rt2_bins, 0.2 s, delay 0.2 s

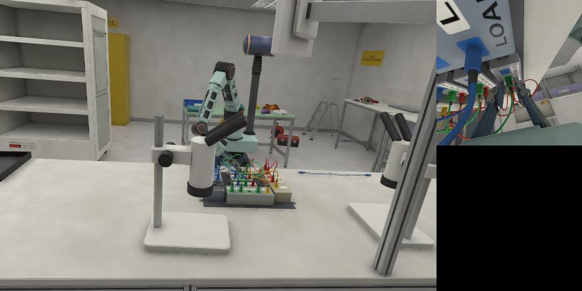R 420 -15 66, -1 74 -67, -100 -1 0, 26. Base. Camera 1754 -259 606, -95 10 -31, 8 99 8

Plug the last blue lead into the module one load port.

0 128 127 152 80 128 130 207 128 128 128
